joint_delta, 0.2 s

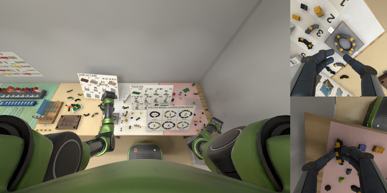R joints 56 10 60 -19 -33 -151, 334 -624 17, 0 2 -100, -30 95 2, 13, tips 0 -16 145, 12 15 147, -12 14 147. L joints 9 6 85 -37 -109 -68, 452 339 132, -1 0 -100, -61 79 1, 22, tips 0 20 146, 12 -19 147, -12 -19 147. Torso joints 816. Base. Head 0 59. Camera 101 0 1007, 51 0 -86, 0 -100 0

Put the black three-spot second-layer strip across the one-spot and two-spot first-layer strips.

R500504489498506503487t500505499i500496499m500497499 L499500500500499500500t500500500i500500500m500499500 B500500500
